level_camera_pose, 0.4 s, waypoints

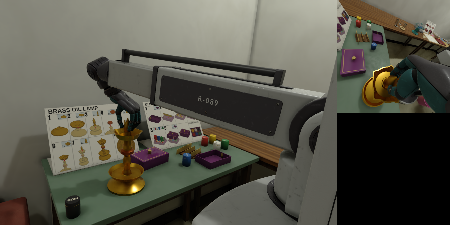R -144 235 765, -12 98 14, 99 12 0, 25, tips 10 26 122, 21 67 123, 3 66 123, -12 59 120, -28 62 108. Base. Camera 493, 1 22 97, 100 -6 0
R464559441488598514599512500025t500500500i500500500m500500500r500500500l500500500 B500500500

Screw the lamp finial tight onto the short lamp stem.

R464559441488598513599512501037t502493500i500508500m500509500r500510500l500510500
